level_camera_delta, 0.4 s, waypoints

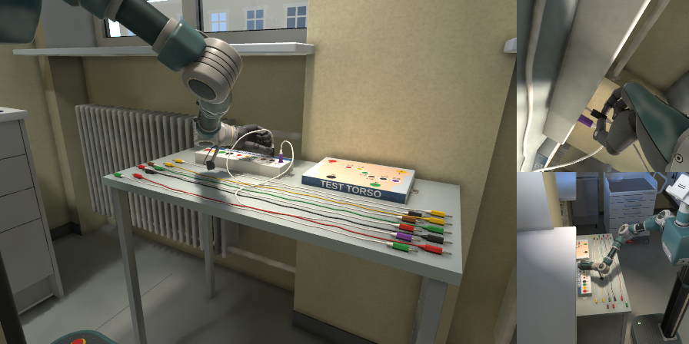R 54 261 985, 94 22 -25, 24 6 97, 1, tips 19 35 106, 18 57 107, 6 46 63, -10 44 55, -22 42 50. Base. Camera 338, 0 32 95, 100 -1 0

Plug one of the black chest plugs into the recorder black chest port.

R499504500500500500499t500507496i501493496m500499500r500500499l501499501 B500500500
